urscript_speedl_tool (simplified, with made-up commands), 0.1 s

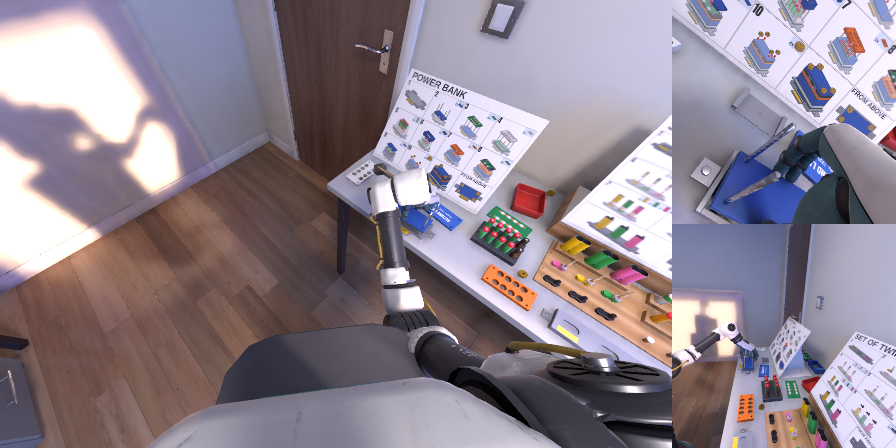R 228 594 454, -1 100 0, 69 1 72, 41, tips 14 17 124, 23 71 125, 7 74 125, -10 43 56, -22 42 52. Base. Head -6 54. Camera 637, 0 83 56, 100 0 0

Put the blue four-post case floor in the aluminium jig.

speedl(in_tool([0.000, 0.000, 0.000, 0.00, 0.00, 0.00]), a=5)
rq_move(186)
set_thumb([0.000, 0.000, 0.000])
set_index([0.000, 0.000, 0.000])
set_middle([0.000, 0.000, 0.000])
set_ring([0.000, 0.000, 0.000])
set_little([0.000, 0.000, 0.000])
set_base([0.000, 0.000, 0.00])
set_head([0.00, 0.00])
